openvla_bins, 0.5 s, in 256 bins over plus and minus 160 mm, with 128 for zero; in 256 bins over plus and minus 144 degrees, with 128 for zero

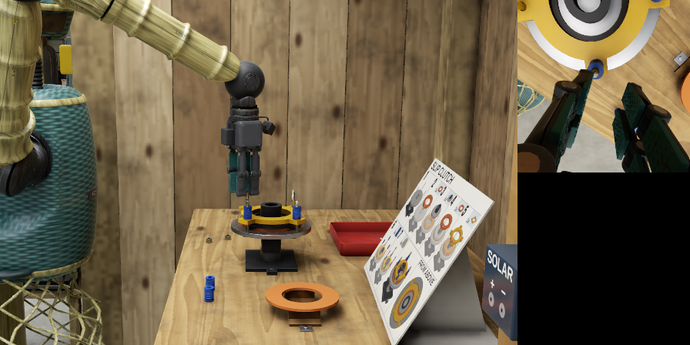R -33 29 1479, -1 98 18, 41 17 -90, 33. Base. Camera 512, 1 -98 -19

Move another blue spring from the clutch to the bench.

132 162 147 128 128 128 74 128 128 128
